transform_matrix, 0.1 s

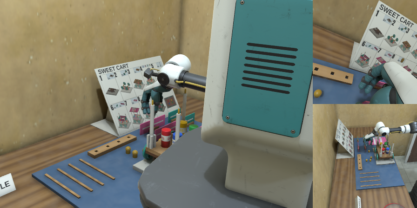R 466 -559 158, 6 11 -99, 87 -50 0, 24, tips 15 28 125, 24 67 125, 7 66 125, -10 40 66, -22 39 60. Base. Camera -82 467 617, 43 -84 -34, -88 -46 3
matrix: 0.496 0.866 0.062 0.466 0.859 -0.500 0.107 -0.559 0.124 0.000 -0.992 0.158; gripper: 0.024; thumb: 0.015 0.028 0.125; index: 0.024 0.067 0.125; middle: 0.007 0.066 0.125; ring: -0.010 0.040 0.066; little: -0.022 0.039 0.060
base: 0.000 0.000 0.000

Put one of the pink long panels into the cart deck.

matrix: 0.496 0.866 0.062 0.465 0.859 -0.500 0.108 -0.559 0.125 0.000 -0.992 0.159; middle: 0.006 0.067 0.125; ring: -0.010 0.040 0.065; little: -0.022 0.040 0.059
base: -0.010 -0.026 0.024
